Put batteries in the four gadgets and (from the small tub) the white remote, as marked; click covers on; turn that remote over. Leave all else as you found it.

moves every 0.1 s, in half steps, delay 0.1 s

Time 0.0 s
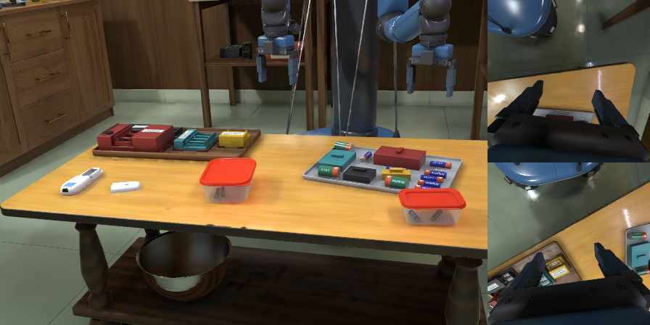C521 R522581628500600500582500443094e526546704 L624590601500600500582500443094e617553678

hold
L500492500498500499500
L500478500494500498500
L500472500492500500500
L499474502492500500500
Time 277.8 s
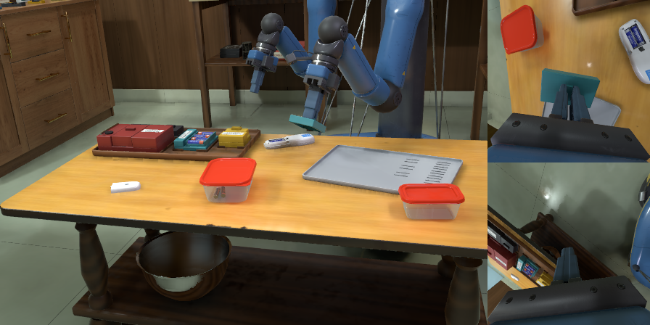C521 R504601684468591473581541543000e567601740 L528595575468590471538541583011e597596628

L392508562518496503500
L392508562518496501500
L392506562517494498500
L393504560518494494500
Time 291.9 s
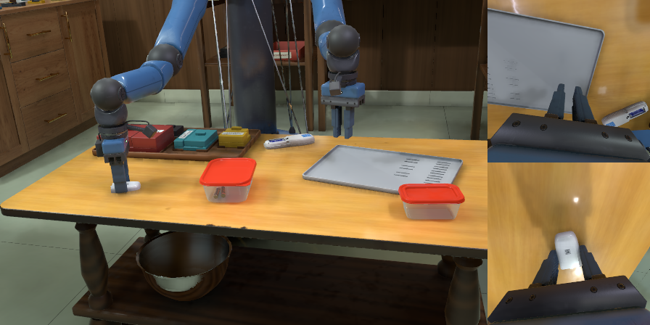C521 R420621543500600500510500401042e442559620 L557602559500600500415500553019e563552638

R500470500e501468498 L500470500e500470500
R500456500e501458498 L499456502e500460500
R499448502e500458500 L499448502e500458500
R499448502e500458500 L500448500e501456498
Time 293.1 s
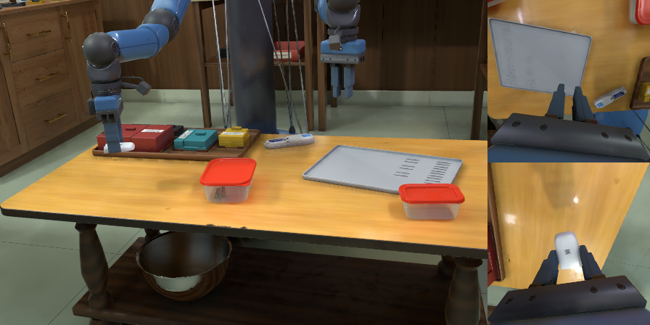C521 R420593543500600500510500401042e442533620 L557573559500600500415500553019e562526638

R500482500e501468498 L500482500e499472502
hold
hold
hold
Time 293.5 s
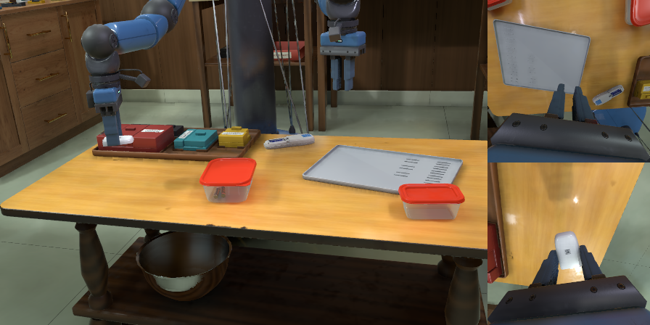C521 R420592543500600500510500401042e442529620 L557572559500600500415500553019e562522638

hold
hold
R524502517500476500500
R553508535500450500500
R580514550501428502500
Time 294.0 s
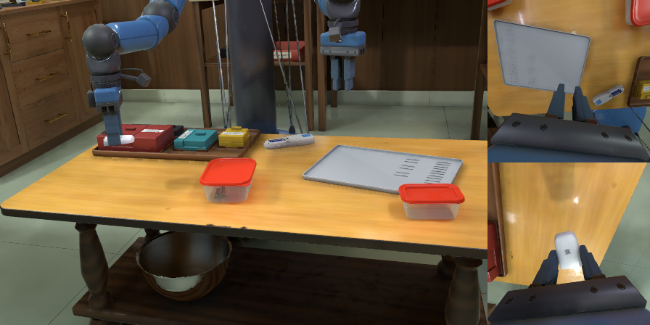C521 R423592545500600499522499403042e445536624 L557572559500600500415500553019e562522638

R594514560501412502500
R602516567502404501500
R604518567502402499500
R603518565501402498500
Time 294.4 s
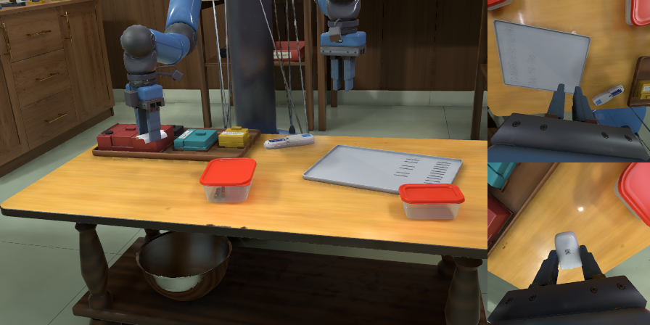C521 R444595558499600499578500437042e457552638 L557572559500600500415500553019e563522638

R603518565500402500500
R602518567502402501500
R602516567502402501500
R603516565502402501500
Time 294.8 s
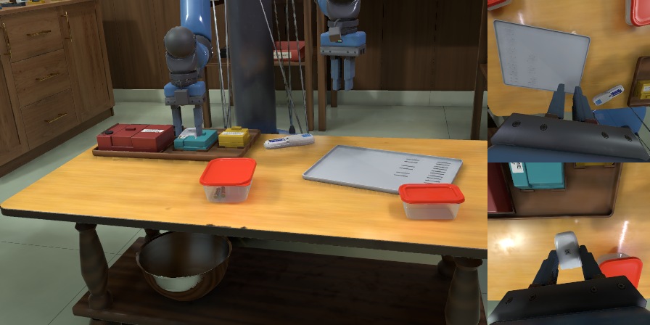C521 R469600574499600499599501516042e465560652 L557572559500600500415500553019e562522638

R603514565500402500500
R603512565501402498500
R600512566502404499500
R600518566502404501500
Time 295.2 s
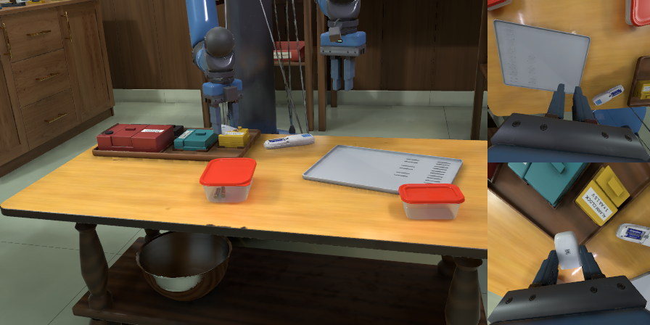C521 R492603588500600500562500578042e472565663 L557572559500600500415500553019e562522638

R601524564500404500500
R601528562501404498500
R594534558501410498500
R569534543501434498500
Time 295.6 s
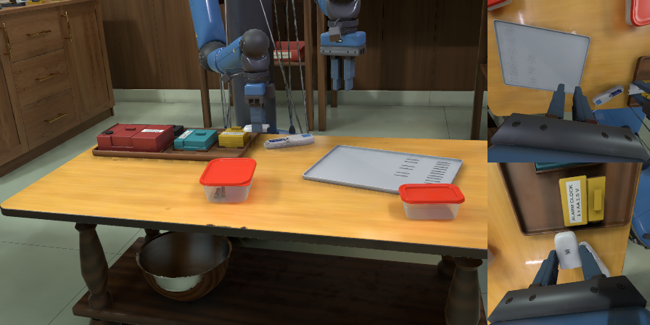C521 R511608600500600500503500600042e476567670 L557572559500600500415500553019e562522638

R540530527500460500500
R518518511500482500500
R505506503
R500500500
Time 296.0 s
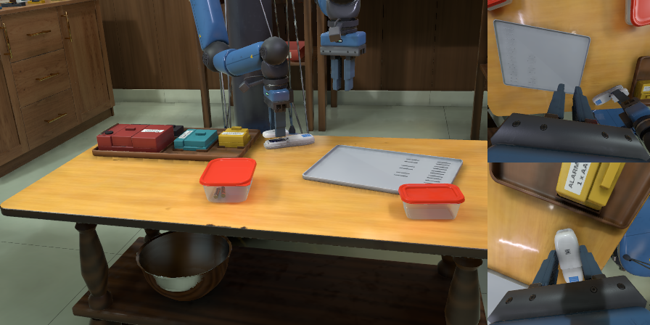C521 R519613605500600500477500597042e477567672 L557572559500600500415500553019e562522638

hold
hold
R499510498500502500500
R499520496
R499516496
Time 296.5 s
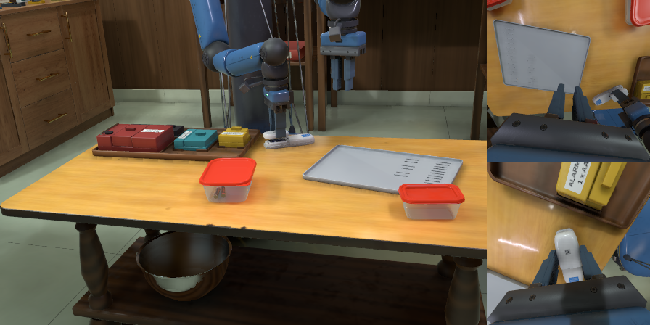C521 R519615605500600500477500597042e477567672 L557572559500600500415500553019e562522638

hold
hold
hold
R501506502
R501512502502502501500
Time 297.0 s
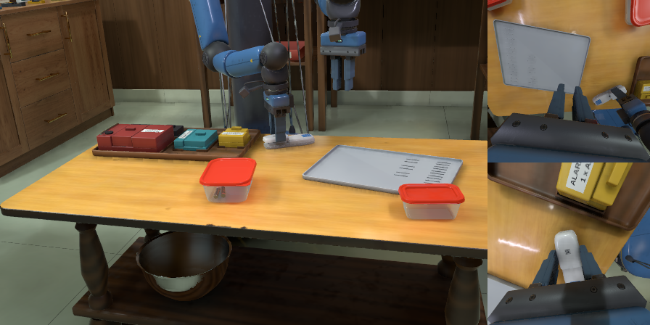C521 R519617605500600500478500597042e477567672 L557572559500600500415500553019e562522638

R499514502
R500510500
R499506502
hold
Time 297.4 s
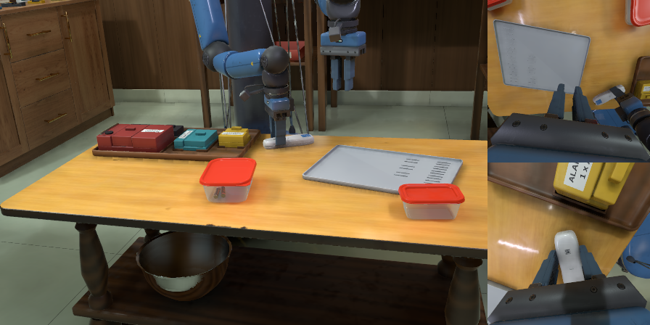C521 R519619605500600500479500598042e477567672 L557572559500600500415500553019e562522638

hold
R499512502
R499518502
R499524502
R499528502
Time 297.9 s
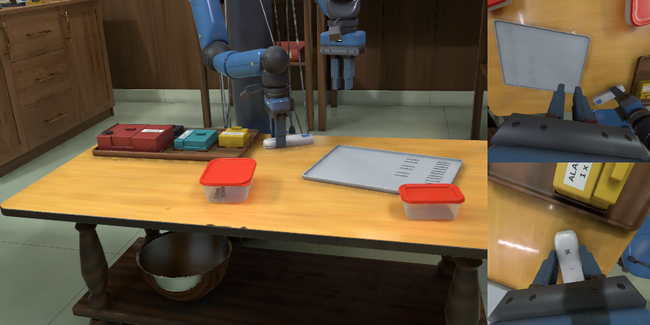C521 R519619605500600500479500598042e477567672 L557572559500600500415500553019e562522638

R499528502
hold
hold
R499522502
R499514502
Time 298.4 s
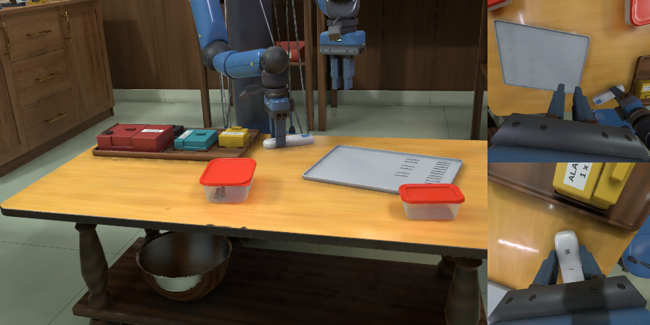C521 R519619605500600500479500598042e477567672 L557572559500600500415500553019e562522638

R499506502
R499500502500500500512 L499504502500502500540
R499498502 L490516522500510500540
R500492500 L480534544500520500540
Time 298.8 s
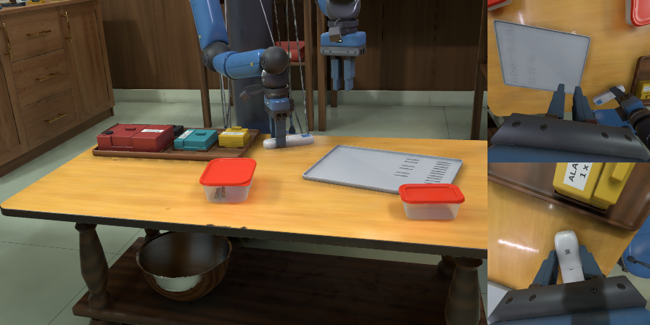C521 R519619605500600500479500598042e476567672 L557573559500600500416500554019e562525640

R500470500 L468552566500530500540
R494448500500502500500 L461566583500536500540
R460444504498512499500 L457572590500540500540
R422450506496522499500 L457572592502542501540
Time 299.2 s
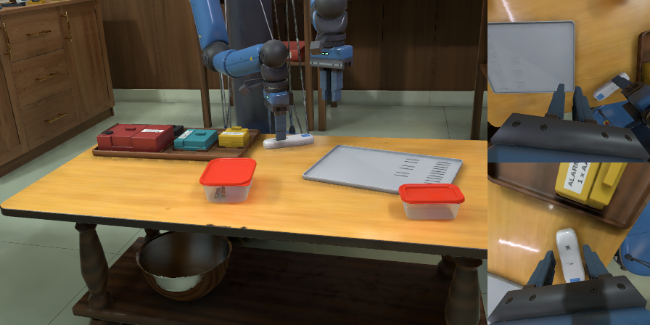C521 R515610605501600499482501598054e475567673 L548587577500600499434501575027e559545655

R398464508495528497500 L457572592502542501535
R388474509495532497500 L457572590500540500500
R383480510494534498500 L458572588500540500500
R383480510494534500500 L461568585502538501500
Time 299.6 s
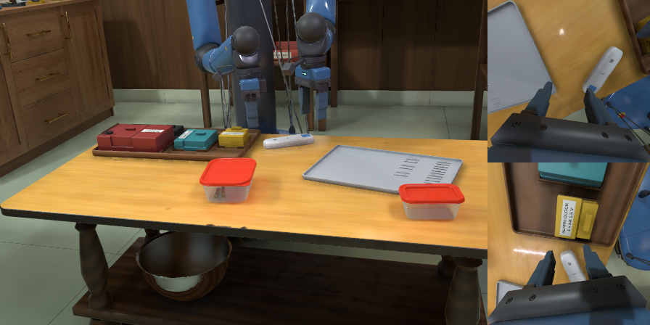C521 R495604607503600495502505600054e467570682 L540601595500600499457501591062e557558674

R384480508494532500500 L469554568502530501500
R390480508494532500500 L477538546500520500500
R411484507494526500500 L488520524500510500500
R438490506496518501500
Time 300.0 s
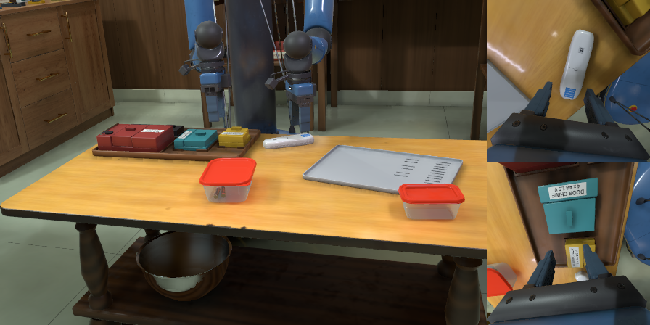C521 R471600609502599490526509596054e464570689 L534612608500600500477500597062e557563684

R468496502
R489500501
hold
R500500500
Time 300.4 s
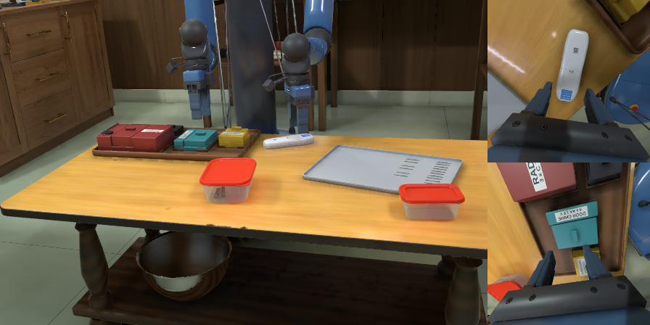C521 R465599609501599489531511595054e463570690 L534612608500600500477500597062e557563684

hold
hold
L500522500500502500500
L499544498
L499544498500502500500
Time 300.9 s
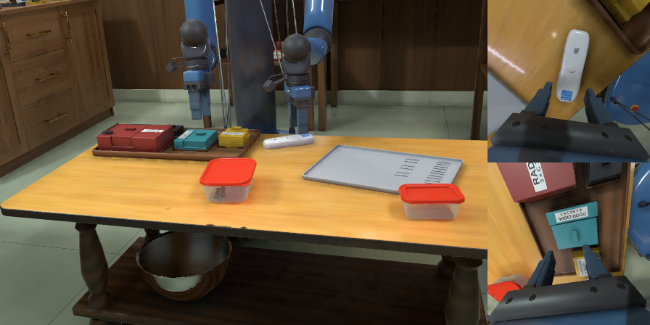C521 R465599609501599489531511595054e463570690 L534617608500600500478500597062e557563684

L499532498
L500518500
hold
hold
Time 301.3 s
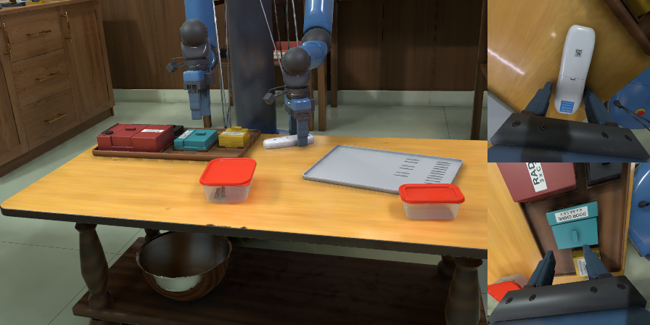C521 R465599609501599489531511595054e463570690 L534621608500600500478500598062e557563684

L500498500500500500460
L500500500500500500460
L500500500500500500460
hold
L500498500500500500460
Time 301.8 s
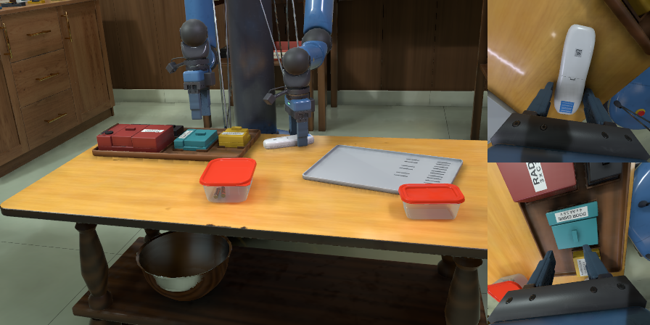C521 R465599609501599489531511595054e463570690 L534621608500600500478500598049e557563684

L500498500500500500490
L500498500500500500490
L500498500500500500490
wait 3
L500500500
hold
hold
R516494502502498484512 L500474500
R534490503503496466500 L498450501501500504500
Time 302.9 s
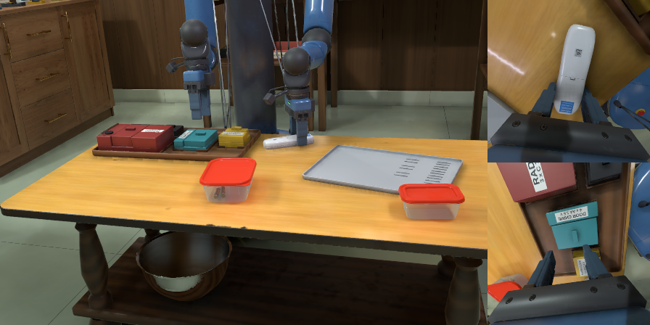C521 R466599609502599489531510595054e463570690 L534621608500600500478500598049e557563684

R550486505501494449500 L488438505507500519500
R562482508502490436500 L478438511514500535500
R566478507506490431500 L471452515520498551500
R566474507510494430500 L466470520523496562500
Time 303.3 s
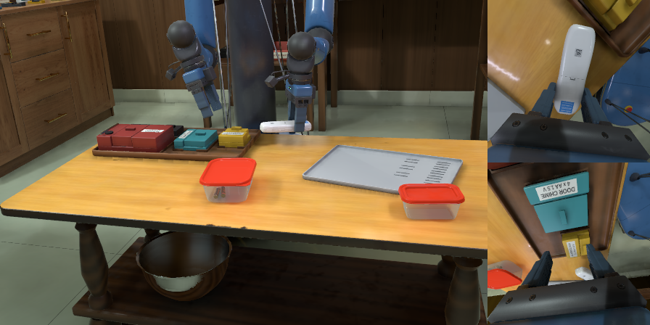C521 R478595611542590492526496596066e463570689 L530608610482598507479490597049e560563682

R564472507520498431500 L464476519521494568500
R561470504527502431500 L464474517519494569500
R559468503524506432500 L467474516517490569500
R557468503522508431500 L467472514515486568500
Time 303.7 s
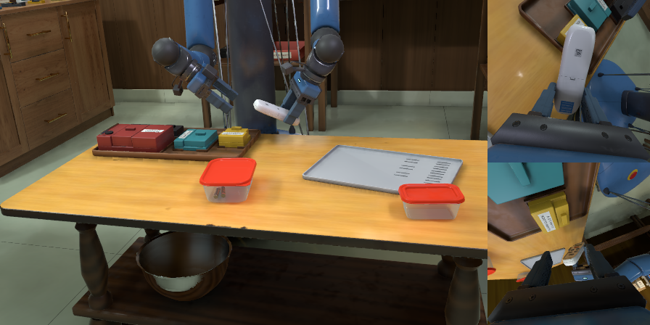C521 R491589612582557503518469594066e462570686 L523602613437575519487466593049e566563682

R553466502518510432500 L470468513511484567500
R548468500513514435500 L472468511509482567500
R537474502510512449500 L473468509507480566500
R525482500507508465500 L476468506506480562500
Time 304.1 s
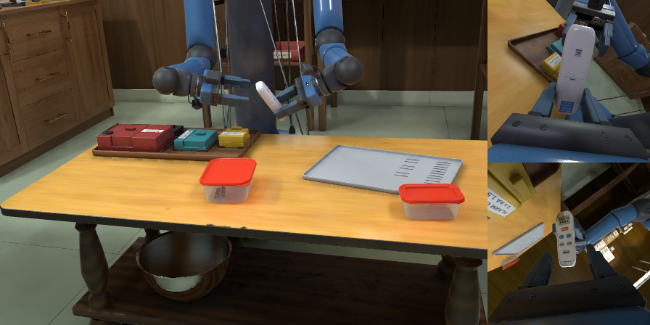C521 R503583612599512500506452588066e462570690 L516596616407533514496453588049e569565688

R512490501505504483500 L484474506504482549500
R502498501502502494500 L491482504503486534500
L495490503501494519500
R500500500
